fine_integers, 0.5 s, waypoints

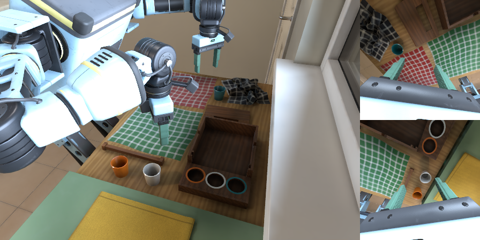R 442 -254 178, 0 0 -100, 59 -81 0, 76. L 475 133 190, 0 0 -100, -62 -78 0, 76. Base. Camera 651 -705 605, -25 74 -62, 95 32 0
44163,-25373,17784,29845,9795,-26,7562,47488,13298,18986,29614,-10379,-4,7613,0,0,0

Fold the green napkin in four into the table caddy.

37752,-20394,11479,26518,16935,20,5056,39871,10566,11882,25744,-17763,-1,5010,-11,2,0
